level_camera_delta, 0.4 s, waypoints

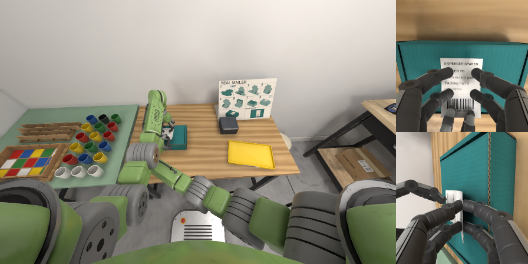R -203 706 449, 18 58 79, 2 80 -60, 0, tips 19 -4 144, 18 6 145, -18 4 145, -18 -5 145. L -203 692 520, 0 100 0, 100 0 3, 25, tips 18 21 147, 18 -21 146, -18 -20 146, -18 21 146. Base. Head 0 54. Camera 811, 0 81 58, 100 0 0

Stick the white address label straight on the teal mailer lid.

R502500500500500500500t500526481i500461469m500462470r500539469 L500500500500500500501t500500500i500500500m500500500r500500500 B500500500
